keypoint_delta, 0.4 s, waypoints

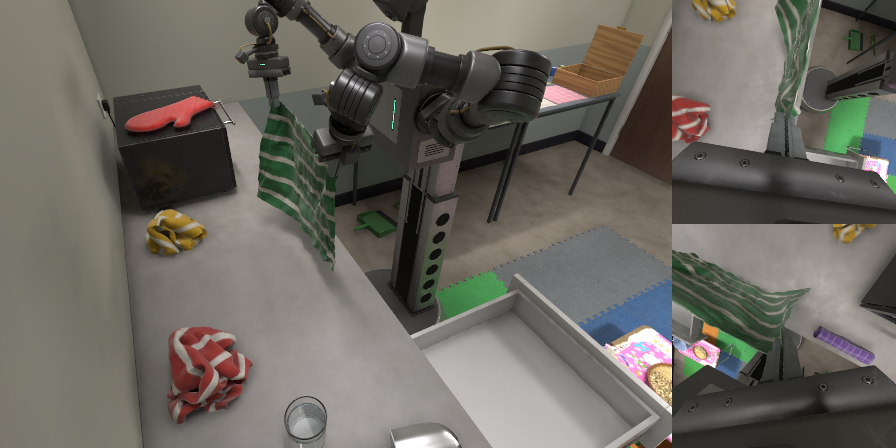R -174 441 1098, 9 98 -19, -89 17 43, 2. L -3 441 733, -18 91 38, 90 -1 43, 2. Camera 1739, 0 63 78, 100 0 0

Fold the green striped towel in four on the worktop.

R526520508498500500506498496 L527520507495500499503500503
